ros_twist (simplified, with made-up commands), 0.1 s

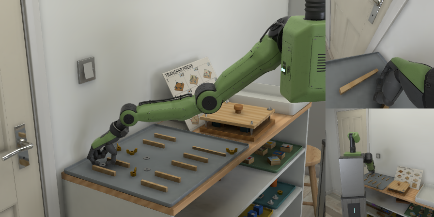R 713 -249 8, 0 0 -100, 98 -21 0, 10, tips 18 29 106, 18 64 108, 6 43 66, -10 41 59. Base. Camera 631 1408 766, -8 -95 -31, -100 9 -2

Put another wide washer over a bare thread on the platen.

twist: {linear: {x: 0.003, y: 0.000, z: 0.026}, angular: {x: 0.00, y: 0.00, z: 0.00}}
gripper: {position: 0.006}
thumb: {thumb_x: 0.000, thumb_y: 0.000, thumb_z: 0.000}
index: {index_x: 0.000, index_y: 0.000, index_z: 0.000}
middle: {middle_x: 0.000, middle_y: 0.000, middle_z: 0.000}
ring: {ring_x: 0.000, ring_y: 0.000, ring_z: 0.000}
cmd_vel: {linear: {x: 0.000, y: 0.000}, angular: {z: 0.00}}
